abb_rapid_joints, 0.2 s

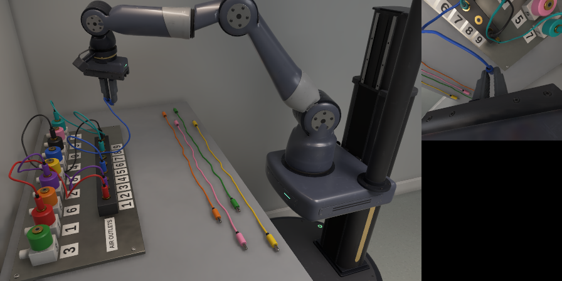R joints 14 46 40 -10 91 -77, 622 -185 151, 0 -18 -98, 89 -45 8, 11. Torso joints 354. Base. Camera 625 751 498, -27 -84 -48, -95 31 0
MoveAbsJ [14.5,46.4,40.1,-10.2,91.0,-77.4], vmax, fine, tool0;
g_MoveTo 10.8;
Set_torso [353.6];
Set_base [0.0,0.0,0.0];

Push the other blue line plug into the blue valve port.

MoveAbsJ [16.1,54.1,22.3,0.8,98.4,-75.5], vmax, fine, tool0;
g_MoveTo 0.0;
Set_base [0.0,0.2,0.0];
